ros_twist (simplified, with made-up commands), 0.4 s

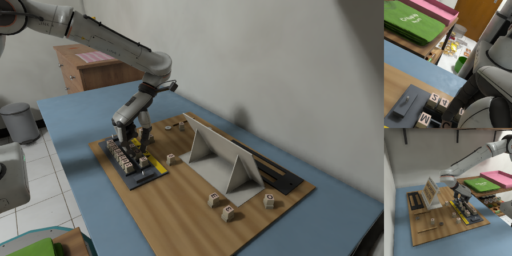R 517 -181 61, -1 -20 -98, -100 1 1, 5, tips 18 49 176, 22 85 178, 9 64 89, -15 61 79, -31 60 72. Base. Camera 295 -806 511, 51 71 -49, 81 -58 0

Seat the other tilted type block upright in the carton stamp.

twist: {linear: {x: 0.000, y: 0.003, z: -0.005}, angular: {x: -0.10, y: -0.01, z: 0.00}}
gripper: {position: 0.000}
thumb: {thumb_x: 0.000, thumb_y: 0.000, thumb_z: 0.000}
index: {index_x: 0.000, index_y: 0.000, index_z: 0.000}
middle: {middle_x: 0.000, middle_y: 0.000, middle_z: 0.000}
ring: {ring_x: 0.000, ring_y: 0.000, ring_z: 0.000}
little: {little_x: 0.000, little_y: 0.000, little_z: 0.000}
cmd_vel: {linear: {x: 0.000, y: 0.000}, angular: {z: 0.000}}
